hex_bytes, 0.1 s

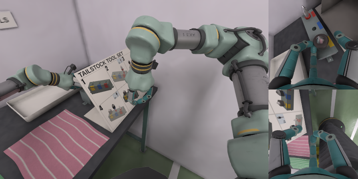R 11 308 342, -6 99 16, 39 17 -91, 24, tips 0 -43 146, 7 4 147, -8 4 147. L -281 379 561, 49 58 65, 82 -6 -57, 41, tips 0 70 147, 8 -5 147, -5 -2 146. Base. Camera 488, 0 60 80, 100 0 0

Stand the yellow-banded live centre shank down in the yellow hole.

800800800800800800D618008008008008008008008008008357E17BC8097F0803BA5800800800800800800800800800800800800
